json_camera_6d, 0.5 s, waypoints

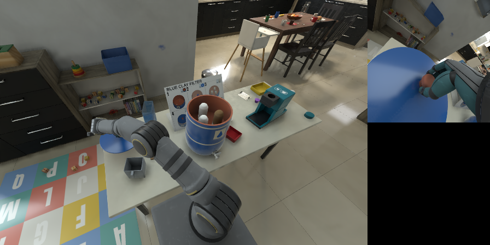R -361 63 811, 1 67 74, -1 -74 67, 20, tips 13 22 104, 19 56 105, 3 54 105. Base. Head -25 48. Camera 779, 0 -67 -74
{"arm": {"position": [-0.361, 0.063, 0.811], "rotation": [-1.000, 0.009, 0.001, -0.006, -0.743, 0.669], "gripper": 0.020, "thumb": [0.013, 0.022, 0.104], "index": [0.019, 0.056, 0.105], "middle": [0.003, 0.054, 0.105]}, "base": [0.000, 0.000, 0.000], "head": [-0.436, 0.838]}

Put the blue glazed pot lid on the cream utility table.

{"arm": {"position": [-0.361, 0.125, 0.879], "rotation": [-0.993, 0.090, -0.081, -0.121, -0.735, 0.667], "gripper": 0.006, "thumb": [0.015, 0.039, 0.098], "index": [0.017, 0.044, 0.101], "middle": [0.003, 0.050, 0.103]}, "base": [0.000, 0.000, 0.000], "head": [-0.436, 0.838]}
